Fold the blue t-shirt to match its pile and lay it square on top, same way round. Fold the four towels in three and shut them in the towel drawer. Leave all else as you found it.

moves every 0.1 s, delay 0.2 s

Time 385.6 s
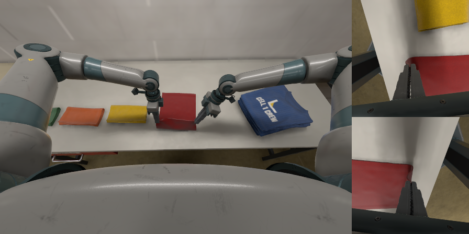C562 R530659326463590477500475403003e628559322 L474662327500597475500525597003e395567329 E500562

R501508528489500501500 L501507523489500500500
R501510528489501500500 L501509523489500500500
R501511527489500500500e474518514 L501510523490500500500
R501512526490500500500 L501511523490500500500
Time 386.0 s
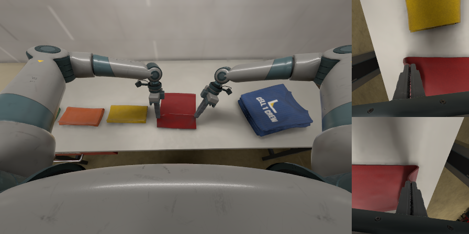C562 R530661336463586464500462408003e623563325 L474664335500592461500539592003e400570331 E500562

R501514526491500500500 L500512521491500501500
R501515524492500500500 L501513520492500501500
R501516521493500500500 L501514517493500500500
R501515517494500500500 L500514515494500500500e529513504
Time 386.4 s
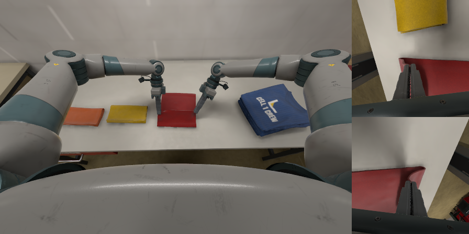C562 R530666345463581454500451413003e614569328 L474668343500587450500550587003e408574333 E500562

R500515514 L500513511496500500500
R500514510497501500500 L499512508497500500500
R500512507 L500510506
R500510505498500500500 L500508504499500500500
